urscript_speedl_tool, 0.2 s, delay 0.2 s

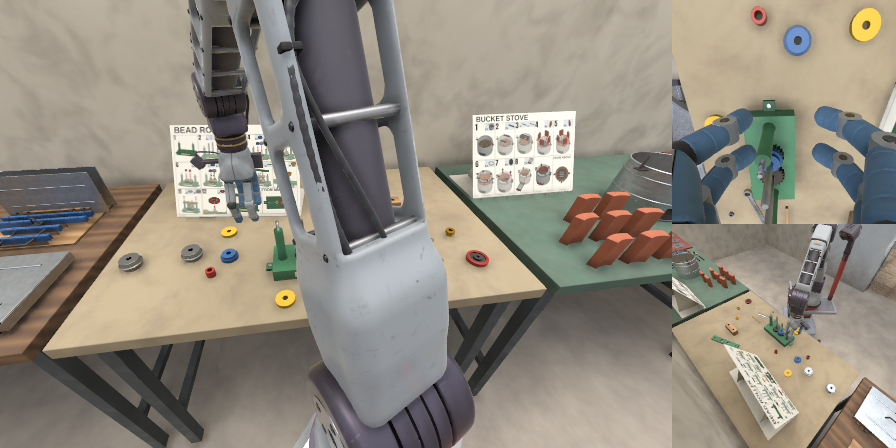R -210 353 532, 1 100 0, -14 0 99, 52, tips 18 -34 147, 18 34 146, -18 34 146, -18 -34 146. Head -56 37. Camera 530, 0 60 80, 100 0 0

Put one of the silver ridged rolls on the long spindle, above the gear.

speedl(in_tool([0.254, 0.055, 0.105, 0.00, 0.00, 0.00]), a=5)
rq_move(148)
set_thumb([0.000, 0.000, 0.000])
set_index([0.000, 0.000, 0.000])
set_middle([0.000, 0.000, 0.000])
set_ring([0.000, 0.000, 0.000])
set_head([0.00, 0.00])
